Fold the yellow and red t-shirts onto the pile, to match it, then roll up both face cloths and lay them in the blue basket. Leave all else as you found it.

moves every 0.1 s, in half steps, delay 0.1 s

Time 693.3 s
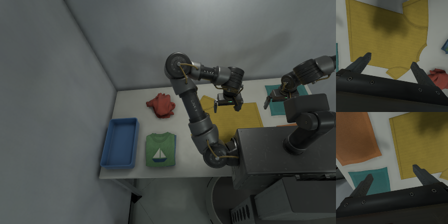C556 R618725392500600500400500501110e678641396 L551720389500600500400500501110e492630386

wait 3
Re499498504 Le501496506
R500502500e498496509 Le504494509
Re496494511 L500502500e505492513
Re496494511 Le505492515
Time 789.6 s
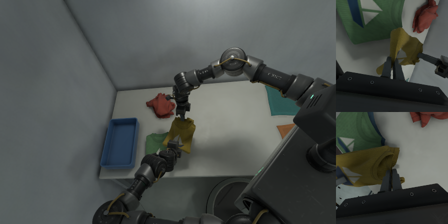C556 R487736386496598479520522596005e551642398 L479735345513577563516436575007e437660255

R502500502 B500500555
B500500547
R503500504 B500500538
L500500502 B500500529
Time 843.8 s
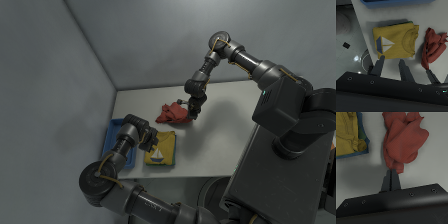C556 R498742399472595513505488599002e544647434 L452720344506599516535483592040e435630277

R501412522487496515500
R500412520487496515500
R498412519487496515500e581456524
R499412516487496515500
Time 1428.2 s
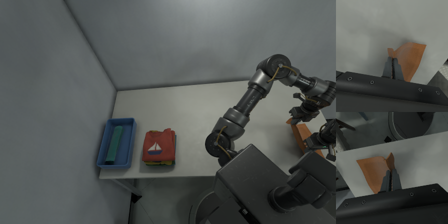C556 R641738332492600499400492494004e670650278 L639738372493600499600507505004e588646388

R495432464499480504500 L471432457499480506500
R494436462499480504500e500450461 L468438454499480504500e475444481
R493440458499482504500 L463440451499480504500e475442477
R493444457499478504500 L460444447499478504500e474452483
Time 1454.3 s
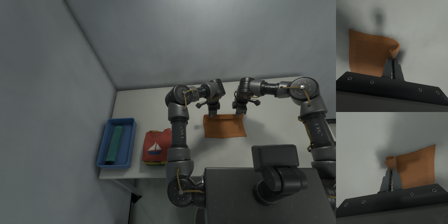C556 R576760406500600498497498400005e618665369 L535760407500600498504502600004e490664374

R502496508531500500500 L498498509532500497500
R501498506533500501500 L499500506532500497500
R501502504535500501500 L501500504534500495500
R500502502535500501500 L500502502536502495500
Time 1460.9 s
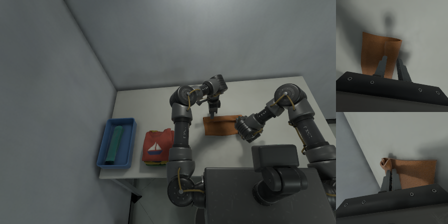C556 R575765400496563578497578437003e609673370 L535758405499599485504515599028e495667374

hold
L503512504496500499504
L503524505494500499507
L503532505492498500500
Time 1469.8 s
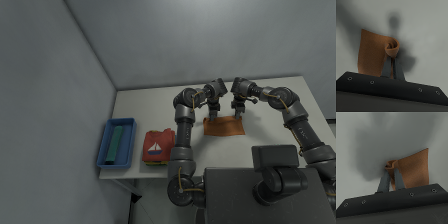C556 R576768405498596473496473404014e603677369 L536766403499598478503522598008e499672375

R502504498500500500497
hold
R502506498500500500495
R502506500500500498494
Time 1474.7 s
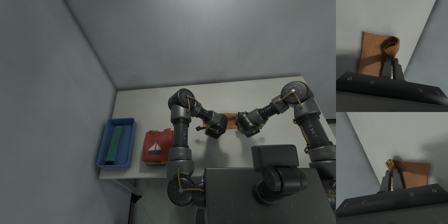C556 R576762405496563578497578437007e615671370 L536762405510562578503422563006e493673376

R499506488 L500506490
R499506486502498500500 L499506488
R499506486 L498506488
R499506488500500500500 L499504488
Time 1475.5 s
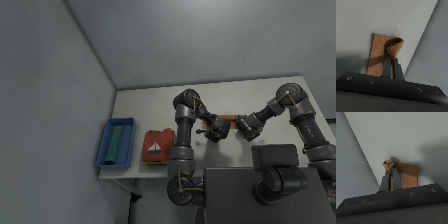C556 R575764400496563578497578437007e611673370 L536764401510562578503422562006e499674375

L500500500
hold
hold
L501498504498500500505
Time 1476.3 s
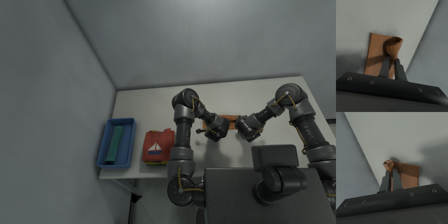C556 R575764400496563578497578437007e610673370 L536763402510563577502423564021e497673375

L500494500498500500500
L498496490492500500500
L496498482486500501500
L497498476482500500500
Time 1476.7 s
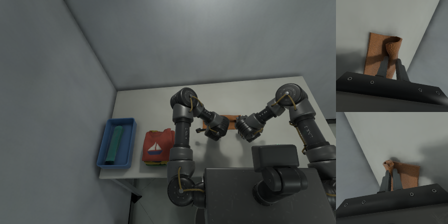C556 R575764400496563578497578437007e610673370 L535762401509566574502425567021e495671375

L497496476482500502503
L498490482478498503500
L498484492474498503504
L500478498472498502500
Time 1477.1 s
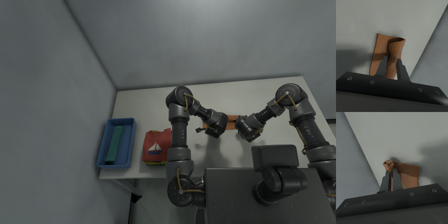C556 R575764400496563578497578437007e610673370 L535761397508576565503435576025e490668375

L498474500472500502500e461464490
L498480500468500503500
L499484506466498505500
L501490512462498506500
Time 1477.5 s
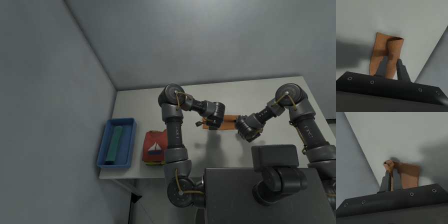C556 R575764400496563578497578437007e610673370 L535757397506588547503452588025e482661373

L501490516462498504503
L500492518462498504500
L499496516464500504500
L501500516466500503500
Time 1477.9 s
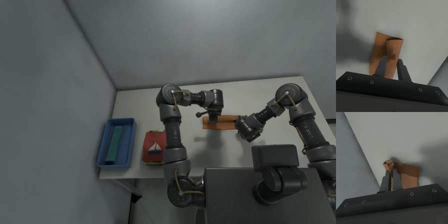C556 R575764400496563578497578437007e610673370 L535755401503597524503476597028e480660372

L501502516466500503500
L499506516468500503500
L499508515468500503500
L499512513468500505500
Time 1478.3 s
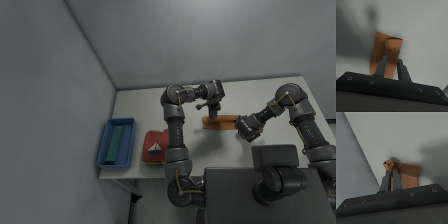C556 R575764400496563578497578437007e610673370 L535756404501600501504499600028e484662373

L501510512470500504500
L502508508482500502500
hold
hold
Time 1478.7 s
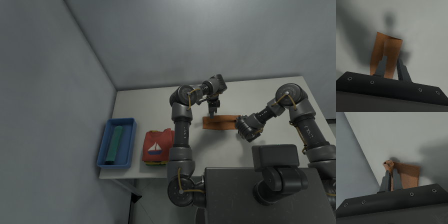C556 R576764400496563578497578437007e610673370 L535758406499599484504516599028e495666374

hold
hold
hold
L501512504496500501504
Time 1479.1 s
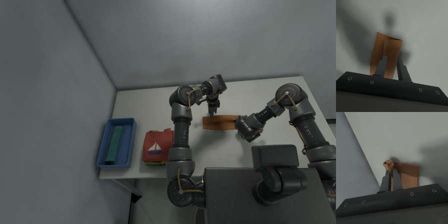C556 R575764400496563578497578437007e610673370 L535758406499599484504516599028e494666374

L500526508494500501507
L500534508492500500500
L501532506494500499500
L500528502
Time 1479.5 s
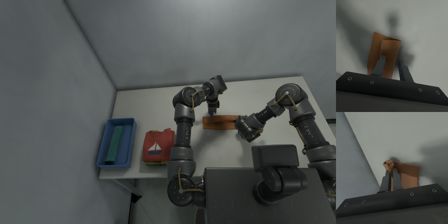C556 R575764400496563578497578437007e610673370 L535762407499598480504520598035e498670375

L500526498498500500497
L500520498
L500516498
L499510496500500500496
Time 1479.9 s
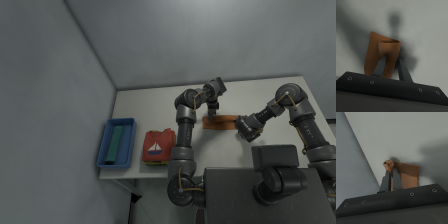C556 R575764400496563578497578437007e610673370 L535767407499598479504521598033e500674375

L499506496500500500491
L499504496
L499506496498500500495
L501506494496500501500
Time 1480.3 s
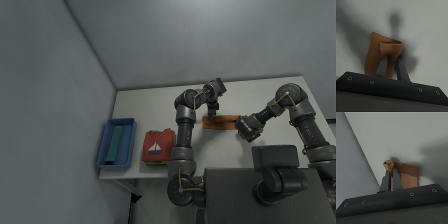C556 R575764400496562578497578437007e610673370 L535767406499598478504522598021e500675375

L501506494494500501493
L499506494494500501500
L499508494494498501493
L499508494492500500500
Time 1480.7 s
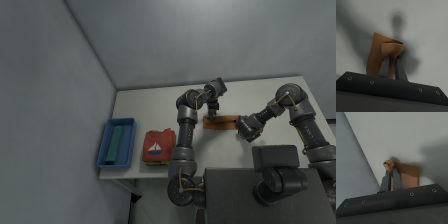C556 R576764400496562578497578437007e610673370 L535767405499597475504525597013e502675375

L499508494492500500495
hold
L497510496498500502495
L497510496498500502495
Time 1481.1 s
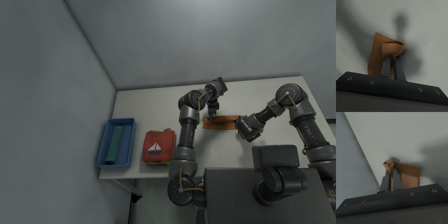C556 R576764400496563578497578437007e610673370 L535767405499596471503529596010e504676375

L498510498500500500495
L498510498500500500495
L496510499500500500495
hold
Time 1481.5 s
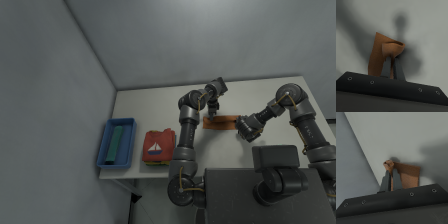C556 R575764400496562578497578437007e610673370 L535767405499596471503529596009e504676375

hold
R499498504498500500505 L496506499502502502500
R500496508498500498508 L495502497504502501500
R500496510 L495500497506502501500e480482500
R499496506498498498511 L496500499506500501500e478482501
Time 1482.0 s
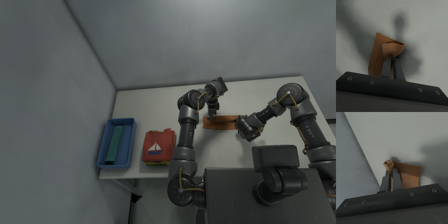C556 R576764400496563577497577437011e611673370 L535766404499596472504528596008e503675375

R500494502 L496500499506500501500e482490502
R502494500496500501500 L498500500506500501500
R500498492492500500500 L498502500
R499500484486500501500 L498502500502502500500
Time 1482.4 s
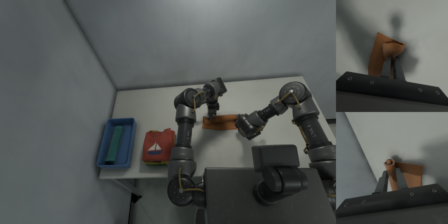C556 R576763401496564576498576436022e613671370 L534765404499597476503524597008e499673375

R497498478484500501500
R499496478482502500503 L500502500
R499488484477502499500
R498480492473502499500
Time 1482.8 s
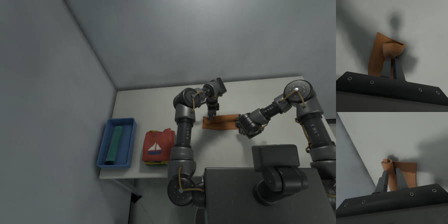C556 R575762397496572569497569428022e617668370 L534766404498597477504523597008e499672375

R499474496471500500500
R500474498471500500500e534462489
R498478502469502498500
R497484507465502499500
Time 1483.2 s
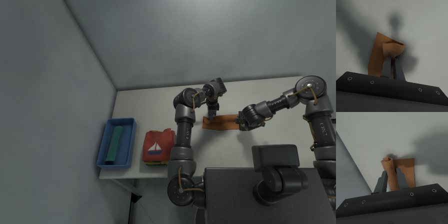C556 R575758396497583555497555416025e624662368 L534766404498597477504523597008e499672375

R497488513463500500503
R500492518463500500500
R500494520463502498500
R498496519463502498500
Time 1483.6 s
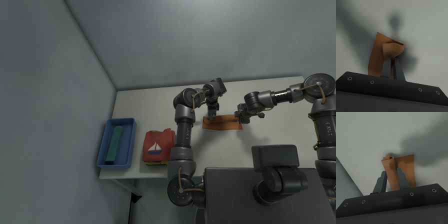C556 R575755398498594533497533406028e628659367 L534766404498597477504523597008e499672375

R495498517465500499500
R497502517467500501500
R501506516467500499503
R501508514467500499500
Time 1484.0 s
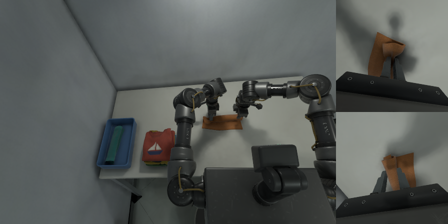C556 R575755402499600510497510401028e624661368 L534766404499597477504523597008e499672375

R499512515467500499500
R499512515471500500500
R498508511482500500500
hold
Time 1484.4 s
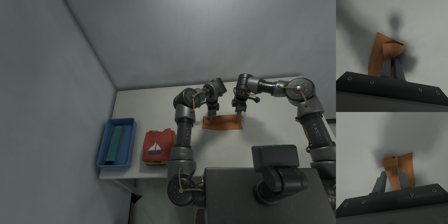C556 R575756405500599487497487401031e613666369 L534766404498597477504523597008e499672375

R500500500
hold
hold
R499516506496502501503
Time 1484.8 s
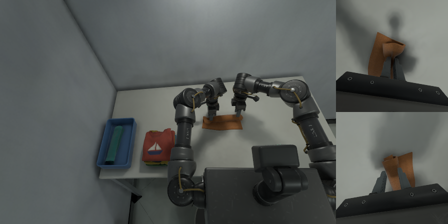C556 R574757405500599484497484401031e611667369 L534766404498597477504523597008e499672375

R499530513494502501505
R497538513492502502500
R498534509494500499500
R498530502
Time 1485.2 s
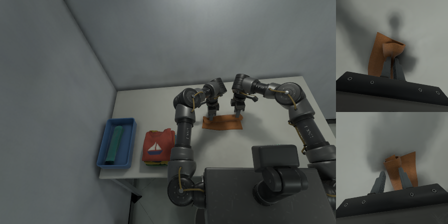C556 R574761407499598481496481402036e607672369 L534766404498597477504523597008e499672375

R500526500498500500497
R500522500
R500518498
R500512498500500500495
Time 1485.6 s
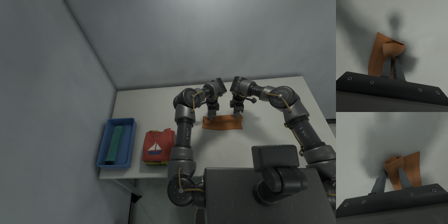C556 R574767407499598479496479402033e604676369 L534766404498597477504523597008e499672375

R501506496500500500490
R501504496
R501506496498500498495
R501506494496500499500
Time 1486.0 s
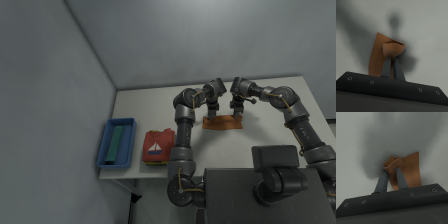C556 R574767407498598479496479402024e604677369 L534765404499597477504523597008e499672375

R501506494496500499495
R501506494494500501500
R501506496492500500495
R501506496492500500500
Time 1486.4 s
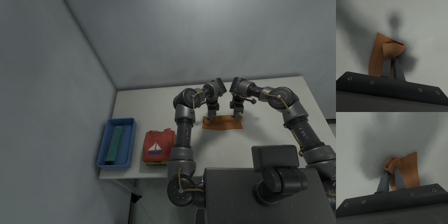C556 R574767405498597476496476403015e603677369 L534766404499597477504523597008e499672375

R501506494492500500495
hold
hold
hold
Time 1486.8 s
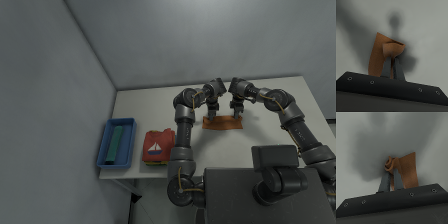C556 R574767405498596471496471404011e599679369 L534766404499597477504523597008e499672375

R500506498500500498495
hold
R500506498500500500495
R502506500500500500495
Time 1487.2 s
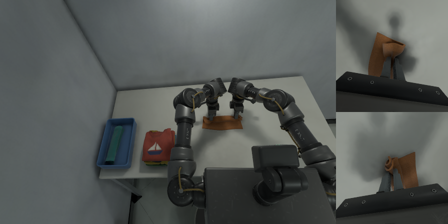C556 R574767405499596471496471404009e599679369 L534766404498597477504523597008e499672375

R502506500
hold
hold
R502498500502500500500 L501498504
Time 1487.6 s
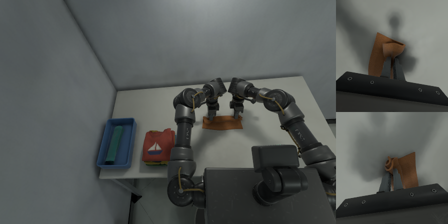C556 R574767405499596471496471404008e599679369 L534766404499597477504523597008e499672375

R502490500504500499500 L502494508498500500500
R502484500506500499500 L502490510498500498500
R502480502506498499500 L502488508
R501478504510500500500 L499484506504500499500
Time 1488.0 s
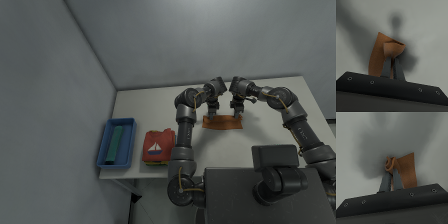C556 R574765405499597474496474404008e602677369 L535764405499597476504524597008e500672375

R501478504514500499500 L499480506512500499500
R501480504518500500500 L499480506516500501500
R501482506520500500500 L501482506518500500500
R499488506522500499500 L501488506522500497500
